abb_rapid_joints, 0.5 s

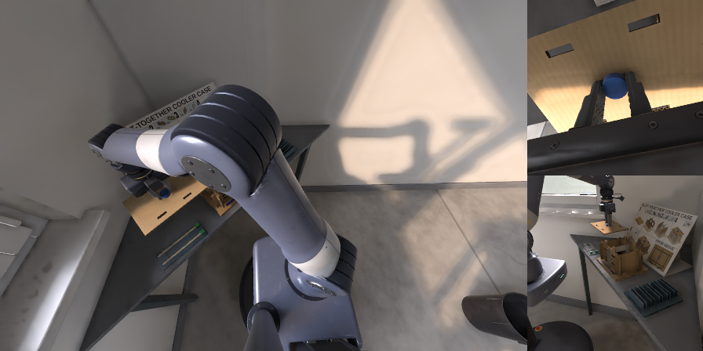R joints -63 38 71 0 70 19, 292 455 969, 0 0 -100, 69 -73 0, 28. Torso joints 474. Base. Camera 10 151 1486, 54 -3 -84, -5 -100 0
MoveAbsJ [-62.8,38.3,71.2,0.3,70.3,19.2], vmax, fine, tool0;
g_MoveTo 27.9;
Set_torso [474.3];
Set_base [0.0,0.0,0.0];

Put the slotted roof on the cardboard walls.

MoveAbsJ [-50.3,31.5,80.5,0.1,68.1,6.7], vmax, fine, tool0;
g_MoveTo 0.2;
Set_base [0.0,0.1,0.0];
